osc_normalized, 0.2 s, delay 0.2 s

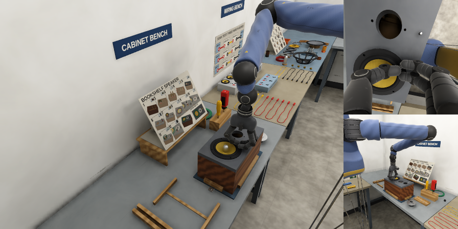R 525 -169 191, 0 1 -100, -100 3 0, 0, tips 0 -11 157, 15 9 159, -15 6 159. Base. Camera 437 629 890, 40 -73 -56, -90 -44 -6

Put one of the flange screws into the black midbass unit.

[0.000, 0.000, 0.000, 0.000, 0.000, 0.000, 1.00, 0.000, 0.000, 0.000, 0.000, 0.000, 0.000, 0.000, 0.000, 0.000, 0.000, 0.000, 0.000]
